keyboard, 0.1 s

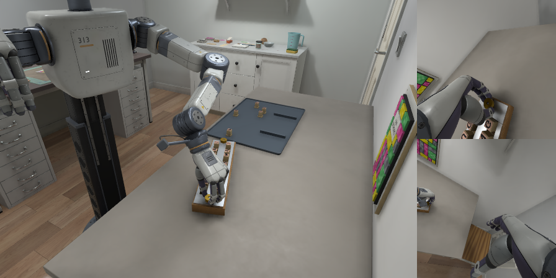R -348 173 447, 0 100 0, 73 0 -69, 96, tips 15 -12 123, 21 106 124, 4 106 125, -13 107 122, -28 104 102. L 4 522 567, 0 100 0, -65 0 76, 18, tips 15 -30 124, 23 -63 125, 5 -63 125, -10 -43 55, -22 -42 51. Base. Camera 1434, 0 50 86, 100 -1 0

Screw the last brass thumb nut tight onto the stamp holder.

L> e1 x15 thumb 1 -4 -1 index 1 1 -1 middle -1 1 0
